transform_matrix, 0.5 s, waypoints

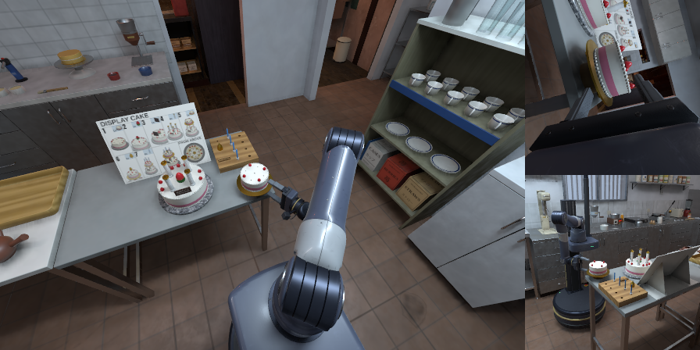R 490 -107 69, 88 47 0, 0 0 100, 78. Base. Camera 13 123 779, 60 -24 -76, -37 -93 0
matrix: -0.473 0.001 0.881 0.490 0.881 0.000 0.473 -0.107 0.000 1.000 -0.001 0.069; gripper: 0.078
base: 0.000 0.000 0.000

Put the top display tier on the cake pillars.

matrix: -0.465 0.000 0.885 0.517 0.885 -0.008 0.465 -0.092 0.007 1.000 0.004 0.070; gripper: 0.038
